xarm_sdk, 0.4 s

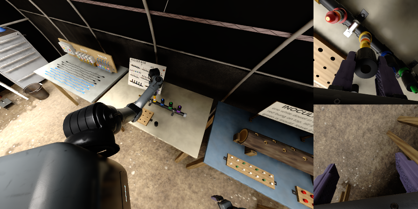R 468 -163 925, 0 0 -100, 0 100 0, 94. L 346 684 1007, 0 0 -100, 98 -22 0, 34. Base. Head 73 55. Camera 180 69 1720, 16 55 -82, 96 -29 0
right.set_servo_cartesian([468.3, -163.3, 925.2, 180.0, 0.0, -180.0])
right.set_gripper_position(850)
left.set_servo_cartesian([345.7, 684.4, 1006.9, -179.9, 0.2, 77.2])
left.set_gripper_position(310)
base.move(0.0, 0.0, 0.0)
head.move(73.4, 54.9)

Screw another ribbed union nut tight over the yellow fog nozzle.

right.set_servo_cartesian([468.6, -163.1, 925.3, 180.0, 0.0, -180.0])
left.set_servo_cartesian([344.7, 688.0, 998.3, -179.7, 0.0, 91.4])
left.set_gripper_position(268)
base.move(-0.1, 0.1, 0.0)
